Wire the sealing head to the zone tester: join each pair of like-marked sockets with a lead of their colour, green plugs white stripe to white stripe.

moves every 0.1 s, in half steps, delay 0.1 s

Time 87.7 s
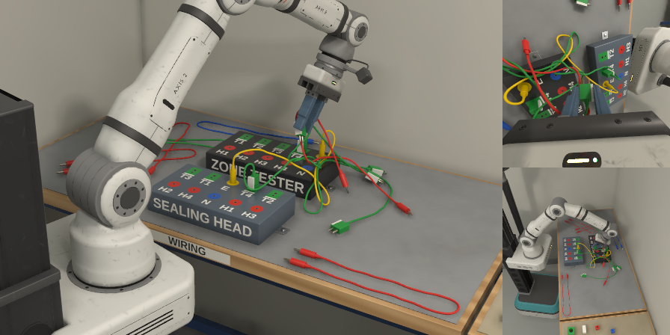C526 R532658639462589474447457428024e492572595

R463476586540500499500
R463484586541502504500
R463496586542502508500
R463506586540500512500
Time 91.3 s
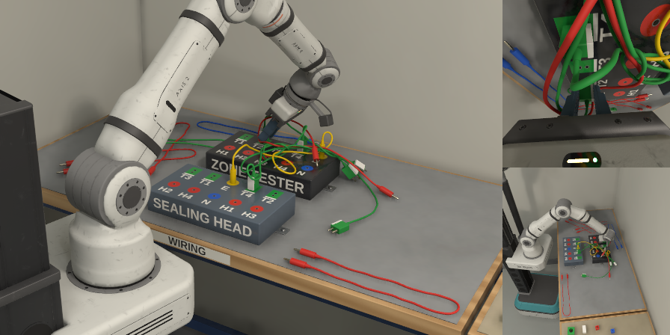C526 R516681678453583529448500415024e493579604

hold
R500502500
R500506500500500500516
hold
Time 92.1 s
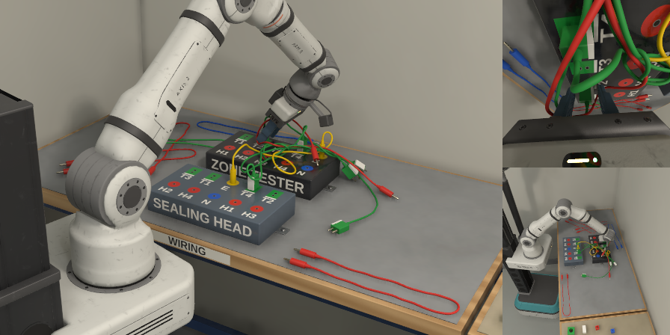C526 R516681678453583529448500415039e493579604

hold
hold
R508482497
R517460492
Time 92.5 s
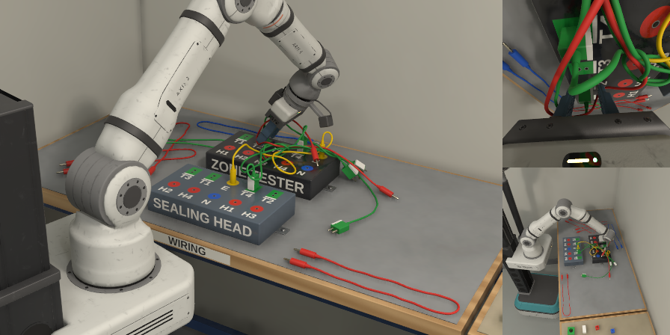C526 R516681678453583529448500415040e493579604

R523432487
R523414484
R521410484497504500500
R519416483492508499493
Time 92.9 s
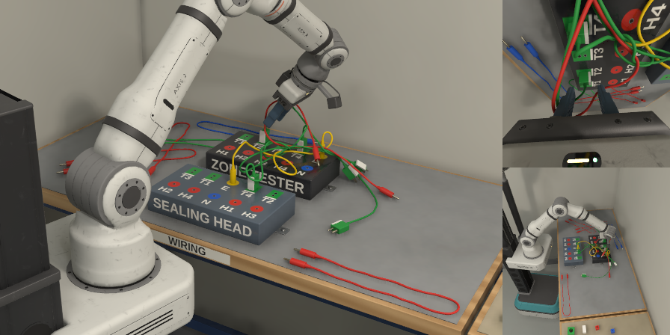C526 R520667675453584528448500415039e492575600

R519444473482514499500
R519472463473520498500
R523488457470524498500
R522494453469524496500
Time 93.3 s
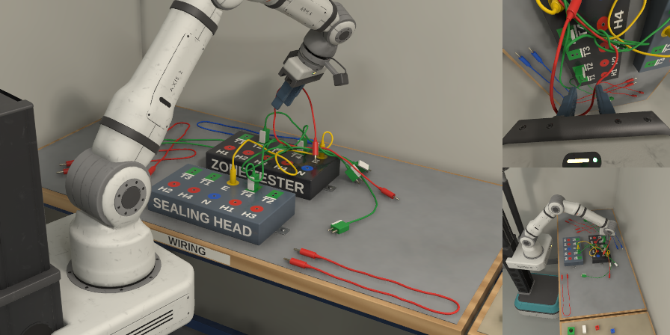C526 R524657668457588521438489422032e489571595

R523498452469526496500
R523498452468526497500
R523498452468524497500
R522500453468524497500
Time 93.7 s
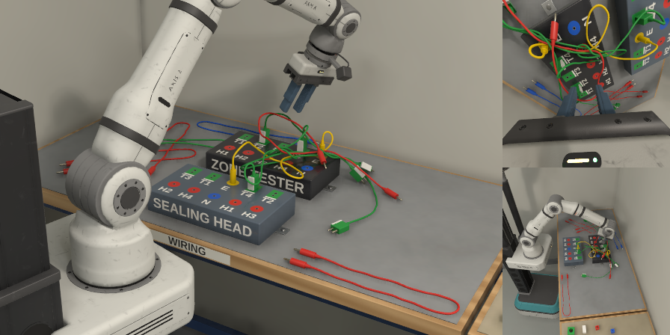C526 R529656658462592509424474440032e489570593

R522500453469524496500
R523498452469526496500
R523498452468526497500
R522500453468524497500
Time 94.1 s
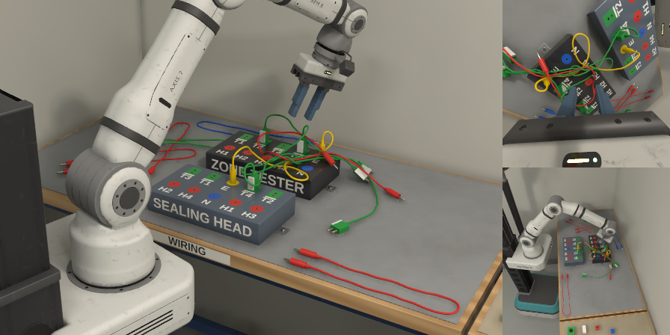C526 R534656648464593495414465462032e491570592

R520504454468524497500
R521506451468524497500
R521514451468524497500
R521522451469526496500
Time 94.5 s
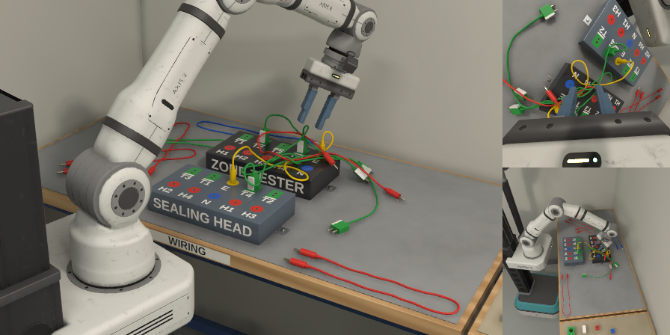C526 R538657638463591480409460487032e494572593

R519530453469526496500
R519530453468524497500
R522532453468524497500
R520532454468524497500
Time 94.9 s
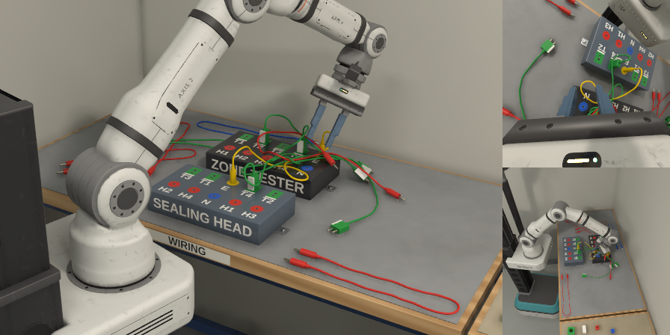C526 R542663628460585467408462513032e499576594

R519530453469524496500
R519530453469526496500
R519530453468526497500
R519530455468524497500
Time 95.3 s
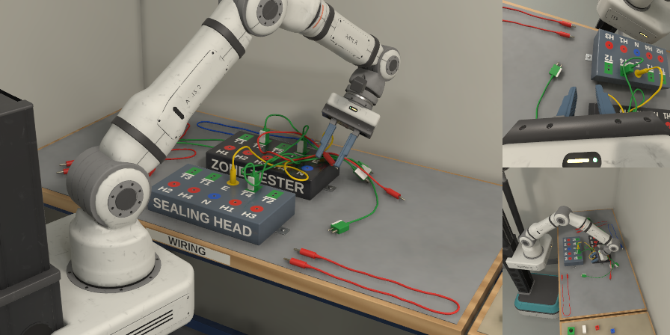C526 R546670618454577456413470538032e505582595

R519530455468524497500
R519530455469524496500
R520530454469524496500
R518528458469524496500
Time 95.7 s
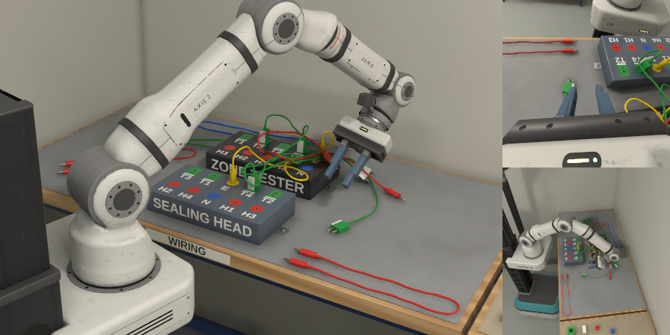C526 R550676609447567448421483559032e513590595

R512524466475520497500
R508520474480516497500
R505516481484512499500
R507518482484512499500
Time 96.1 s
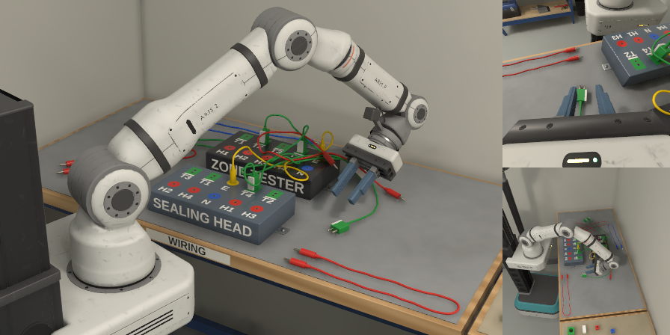C526 R553681602440559445430496572032e519597594

R503520485
R500520487
R500512493
hold
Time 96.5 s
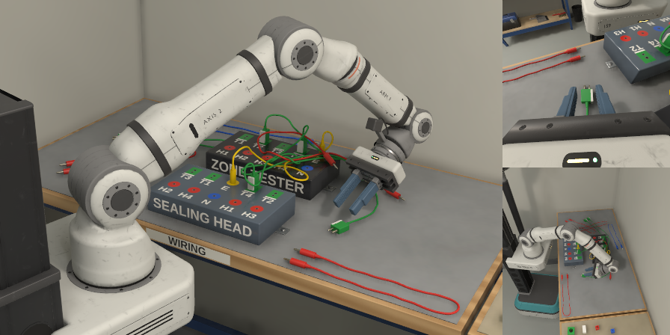C526 R553685599438556445433500575032e522601594

hold
hold
R496512495500506500500
R492524493499510498500
R491532492
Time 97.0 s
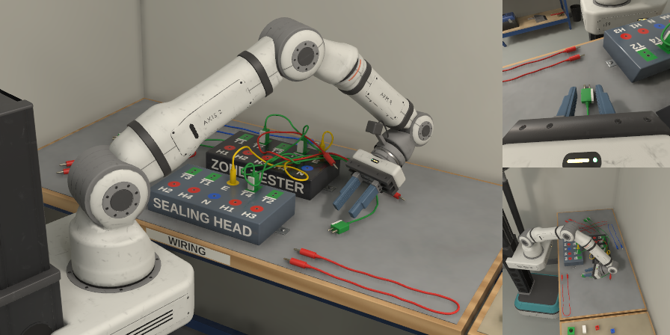C526 R553687598437556446435500576032e523602593

R492530493500502500500
R495524496
R498520497
R497514500
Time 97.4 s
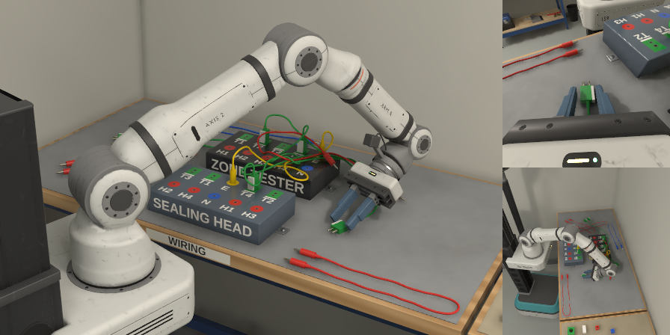C526 R552693597436556447437500577032e524604593

R498510501
R500506500
hold
hold
R500502500500500500468
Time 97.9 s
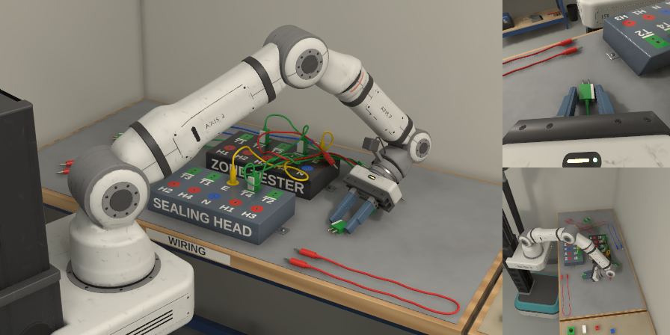C526 R551694597436556447437500577032e525605593

hold
hold
hold
hold
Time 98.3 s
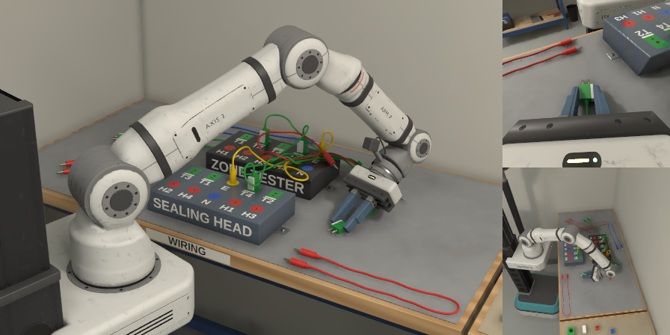C526 R551694597436556447437500577024e525605593

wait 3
R500486500
R500468500502500499500
R497446500504496499500
R494436499508494501500
R490446503517486502500
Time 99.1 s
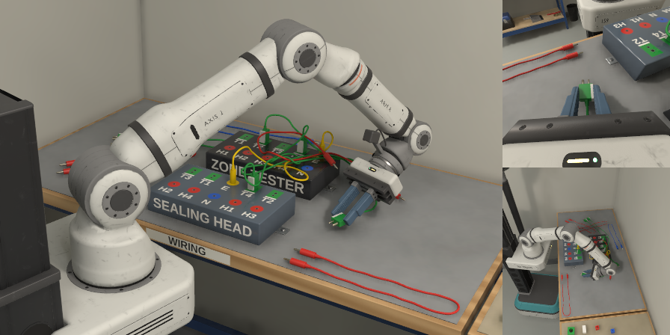C526 R551688597436557448436499577024e523601592

R486462505524480502500
R484474505530476502500
R484480505531474504500
R484482505531474504500
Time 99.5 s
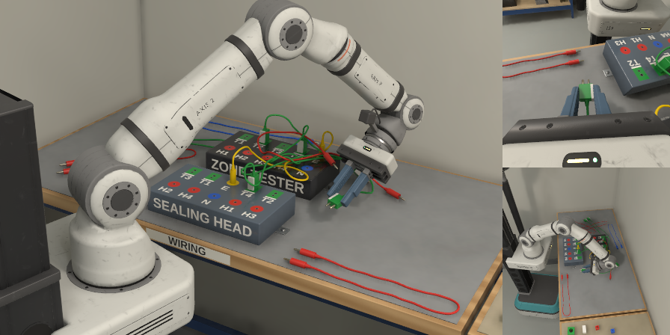C526 R549680598443564449427487567024e516590590

R483482508531476501500
R482480506531476501500
R482480506531474501500
R482480509531474504500
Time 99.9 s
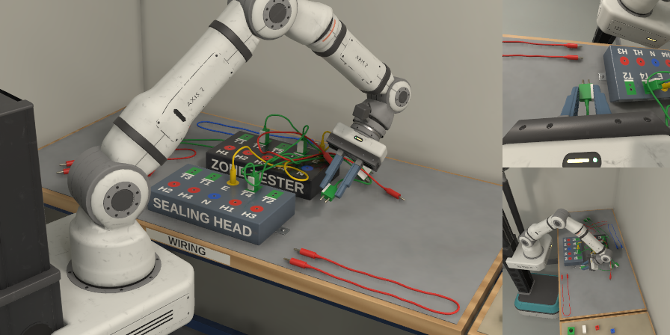C526 R545676599451574455416473547024e508580587

R482480509531476504500
R482480506531476504500
R482480506531476501500
R482480509531474501500
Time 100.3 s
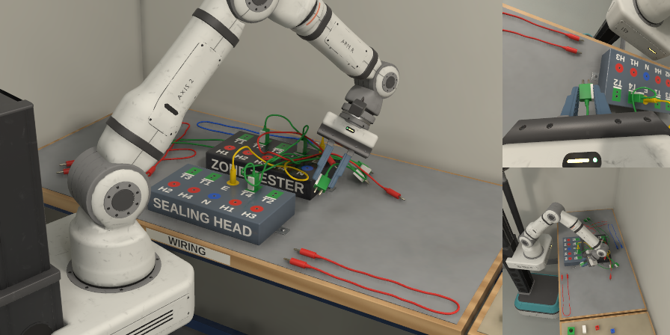C526 R541672601456582464410463524024e501572583

R482478509531474501500
R482478509531476504500
R480478507531476504500
R482480509531474504500
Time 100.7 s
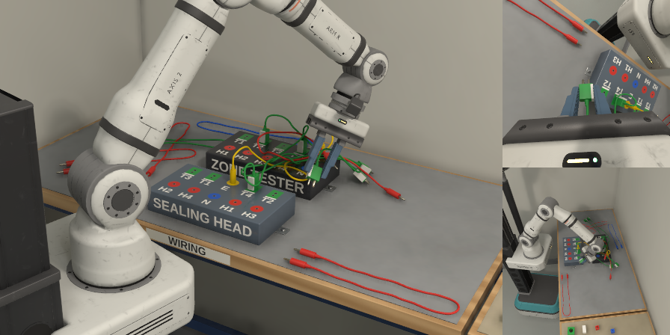C526 R537667603461589476409460498024e493565578

R480478510531474501500
R480478510532476503500
R479478509531476504500
R479478509531476504500
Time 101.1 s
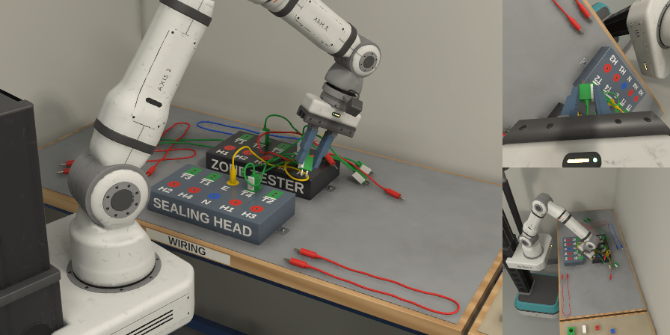C526 R533663605463592489412462471024e486560573

R480478510531474501500
R479476509531474501500
R479476509531474504500
R480476510531476504500
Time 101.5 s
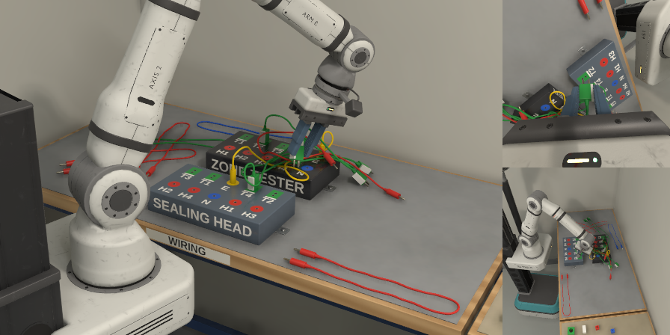C526 R529658607463593503420470448024e480557568

R479478509531476504500
R476480508531474504500
R479484509532474503500
R479492509531476501500
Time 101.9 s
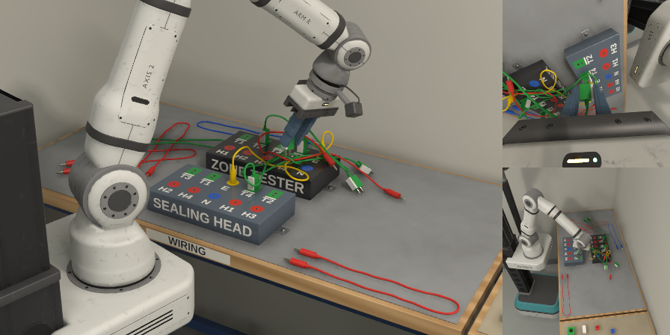C526 R524654609458590516433482428024e477555565

R480502507530478502500
R482526506522480503500
R488554504517486502500
R495578504
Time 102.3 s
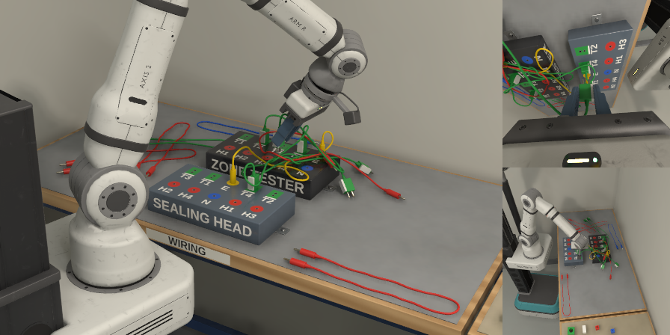C526 R520655611454585527446497416024e477555564

R497588500503498500500
R500574500
R500550500
R499524498
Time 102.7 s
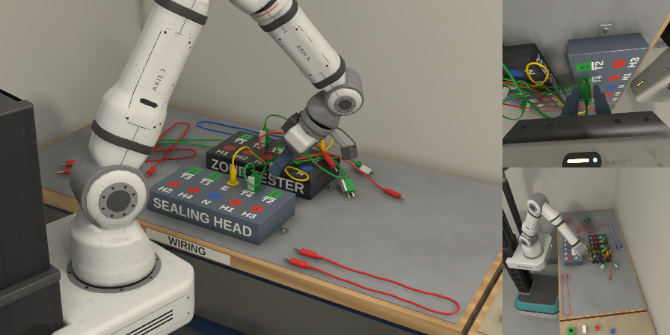C526 R520671611452583529449500414024e486559568

R499508498
hold
hold
R501506502
R503512500
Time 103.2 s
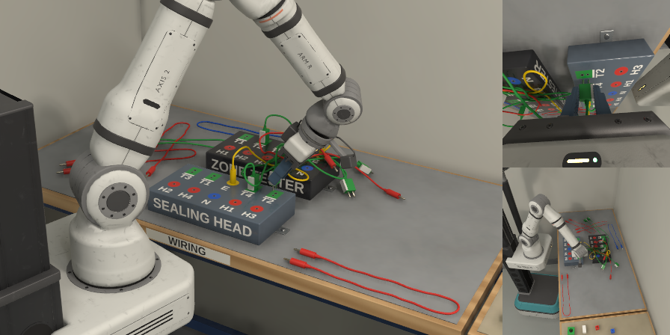C526 R519675611452583529449500414024e488560568

R502512499
R500510500
R500510500
R500510500
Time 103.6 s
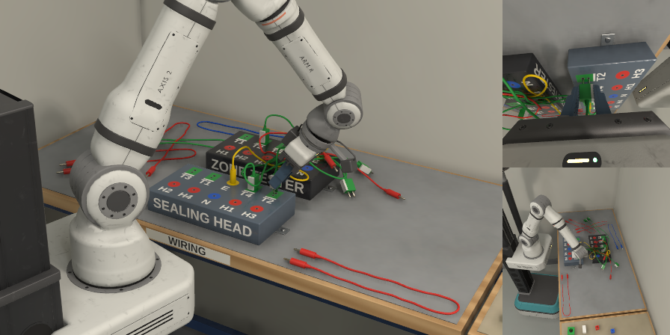C526 R520677611452583529449500414024e489561569

R500508500
R500508500
R502506499
hold
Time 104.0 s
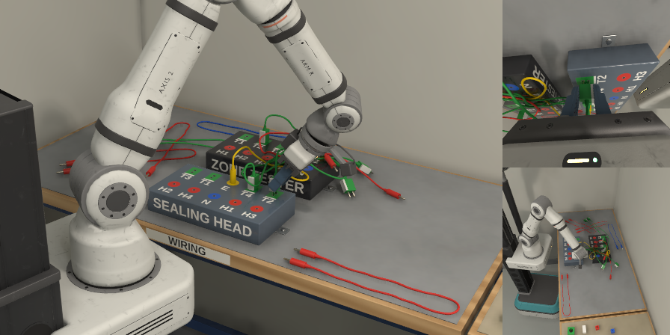C526 R520679611452583529449500414024e491562570

hold
R502514499
R500524500
R500528500
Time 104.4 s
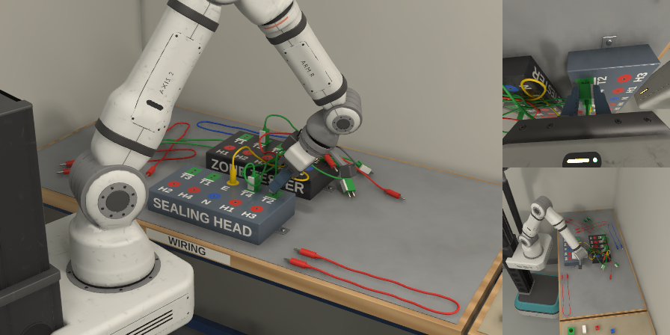C526 R520680611452583529449500414024e491562570

R498530501
R497526502498500497500
R498520501
R500510500
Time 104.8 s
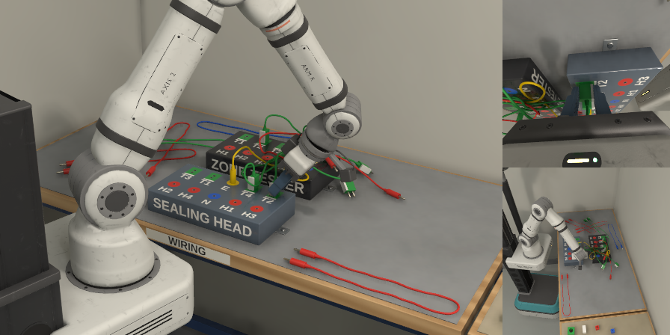C526 R520681611452582530449501414024e493563570

R502500499
R502496499
hold
hold
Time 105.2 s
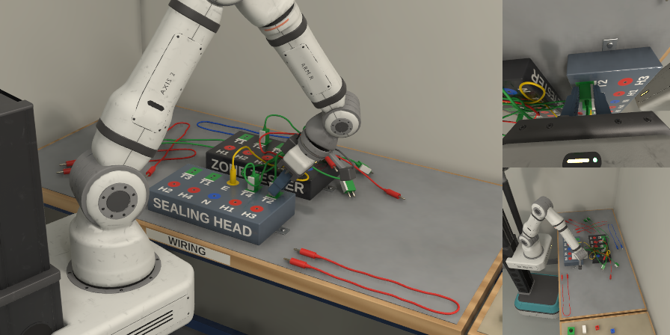C526 R519681611453583529448500414024e492563570

R502500499
R502504499500500500516
R502506499
hold
hold
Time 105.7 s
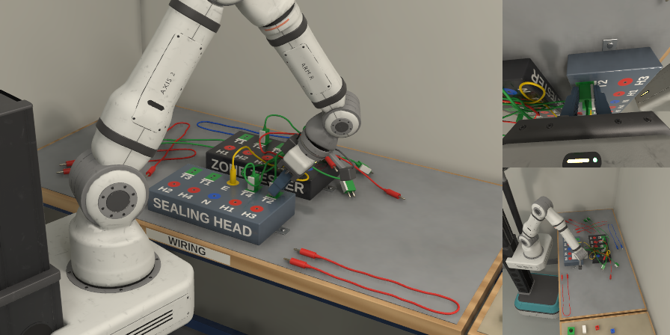C526 R520681611453583529449500414029e492563570

hold
hold
hold
hold
R508482497
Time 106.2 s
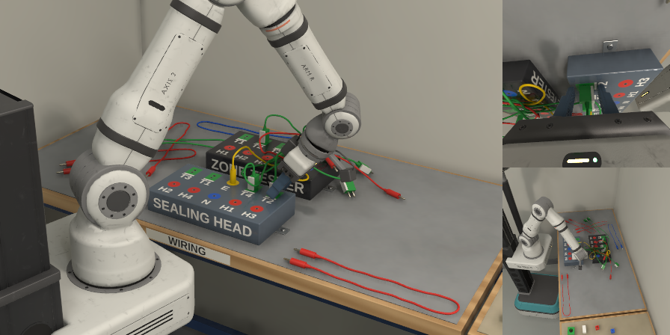C526 R520682611453583529449500414040e492563570

R517460492
R523434487
R523418487
R519414495498502497500
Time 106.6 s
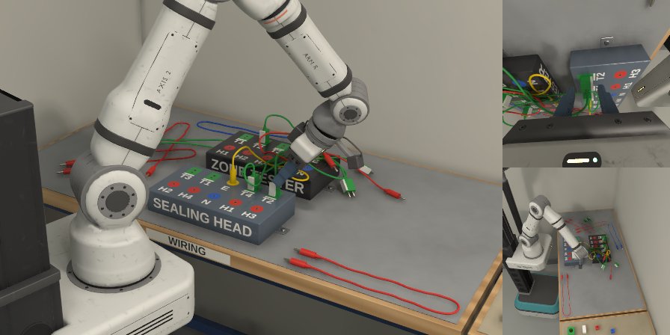C526 R523672609453583529449500414040e489561568

R515422509492504493484
R516448523485506487500
R522474536480510480500
R527494545477514477500
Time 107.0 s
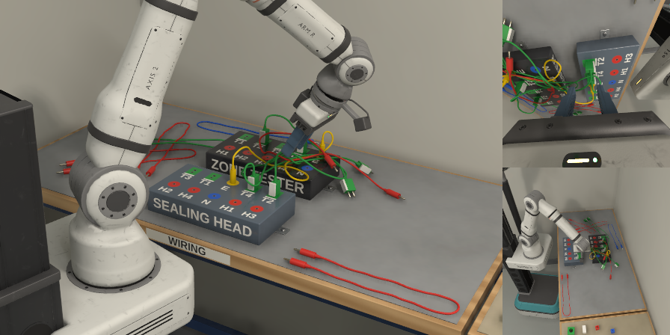C526 R527658612460589524445498416033e480556565

R528500549475516474500
R528502549473516475500
R528502546473514475500
R528504546474514472500
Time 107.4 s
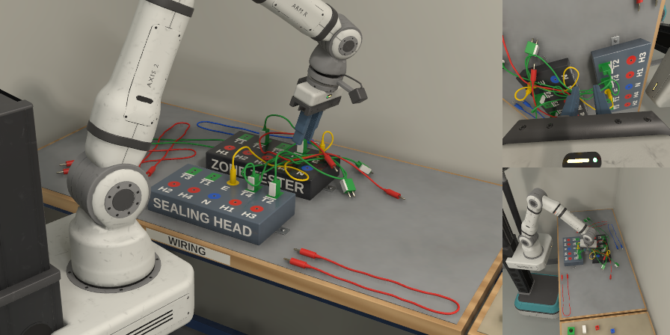C526 R533658622478597510435493424024e478556570

R528502546474516472500
R527500545475516474500
R530500545475516474500
R528500546474514472500
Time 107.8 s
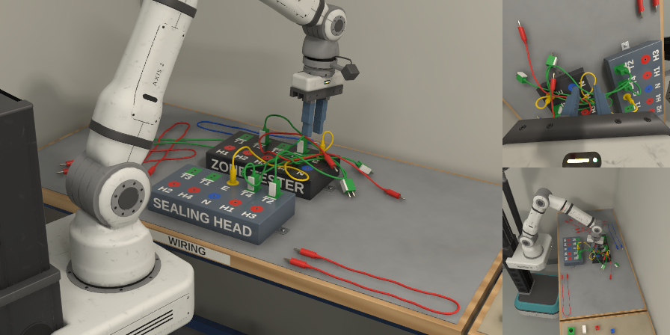C526 R539658631497600492426493433024e479559579

R525498546472514474500
R527498545473516475500
R527500545475516474500
R526502543475514474500
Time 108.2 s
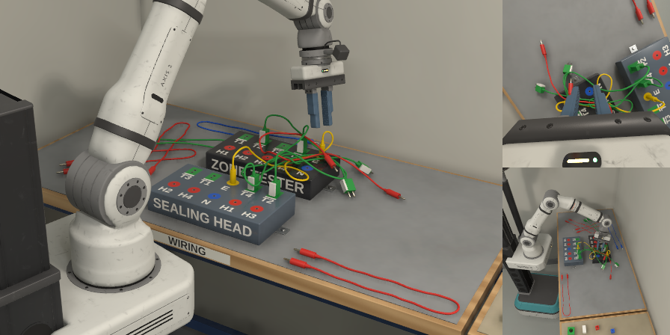C526 R545658641513595472418495443024e481565591

R523508540475512474500
R520526533480510480500
R514544522487508487500
R507548510
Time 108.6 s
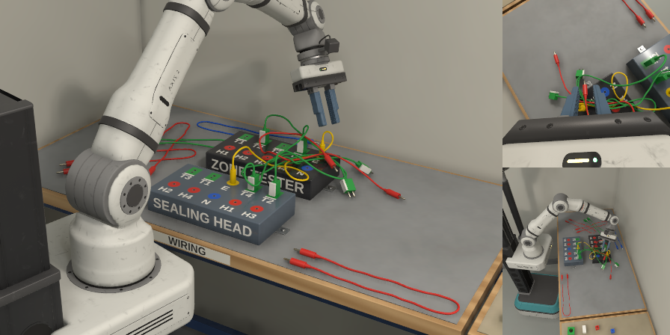C526 R550661649524586456413500451024e485574604

R503540500
R499522496500500500500
R499508498
hold
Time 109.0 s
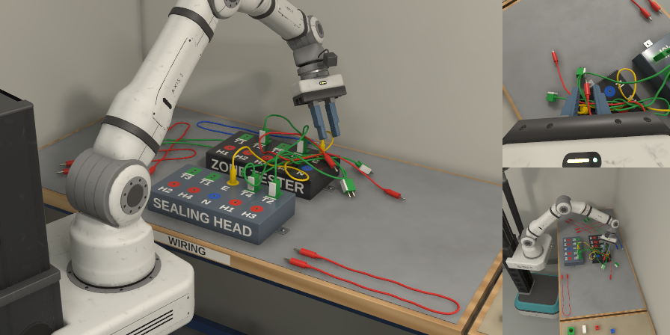C526 R550668649525585454412500452024e487579608

hold
R500510497
R504522495
R505538494
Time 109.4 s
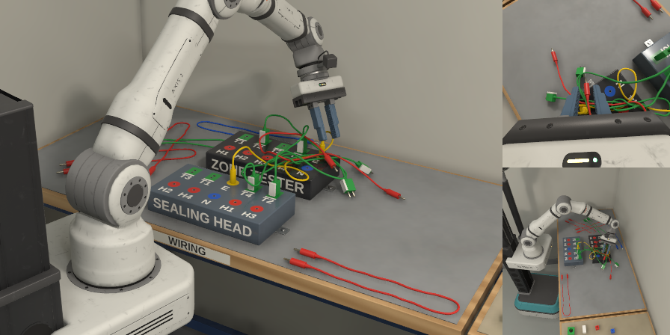C526 R550670649525585454412500452024e487579608

R505544494
R504542495501500502500
R504534495
R502524496
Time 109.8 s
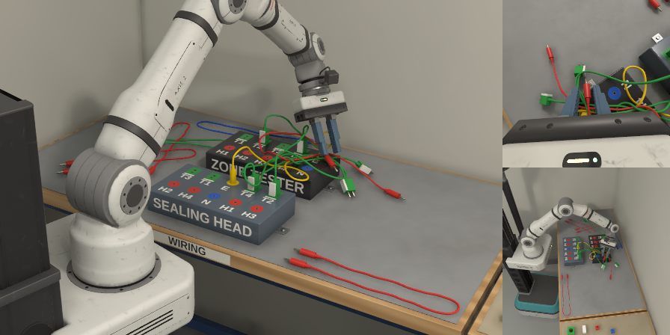C526 R551678648525586455412500452024e489582610

R500514497
R499506498
hold
hold
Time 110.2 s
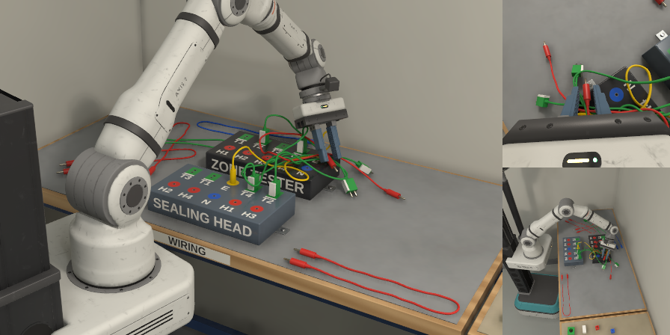C526 R551681647525586455412500452024e490583611

hold
hold
R502504499501498502500
R502506499504496502500
R503508498505494504500
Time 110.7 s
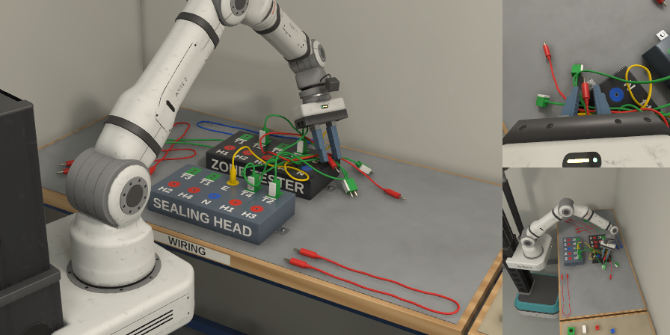C526 R552681648524586455412500452024e490583610

R503508498505494504500
hold
hold
R500504500500500500500
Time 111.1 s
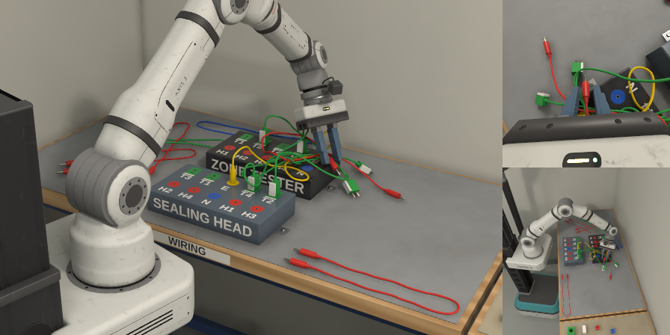C526 R552682647524588459414500449024e490582609

R499504498500500500476
hold
hold
R499504498
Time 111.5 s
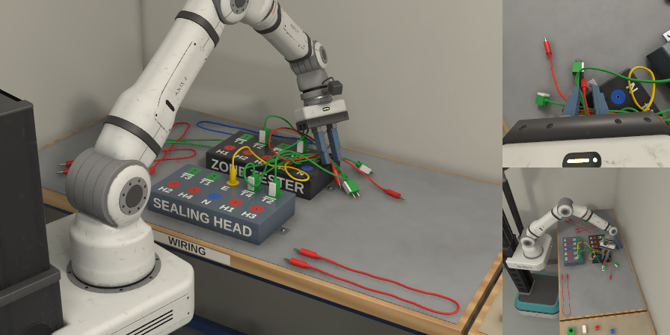C526 R552682647525588459414500448016e490581609

hold
hold
hold
hold
